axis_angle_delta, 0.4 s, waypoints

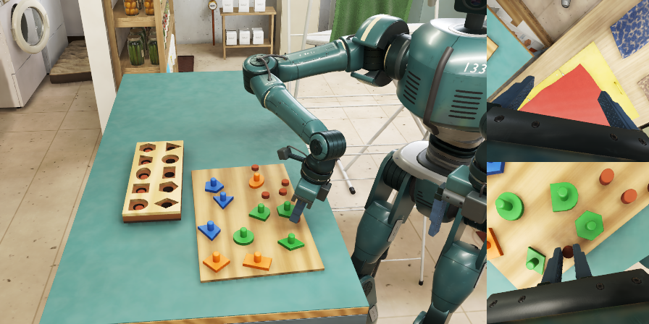R 426 -143 45, 12 -24 -96, -90 -43 -1, 19. L 480 254 240, 0 0 -100, 0 100 0, 110. Base. Camera 1133 421 755, -58 -62 -53, -73 69 0

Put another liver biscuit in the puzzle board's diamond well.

right position: 4.3 -5.7 2.9; rotation: -0.33 0.37 -0.87 0.9; gripper: 1.8
left position: 0.0 0.0 0.0
base: 0.0 0.0 0.0
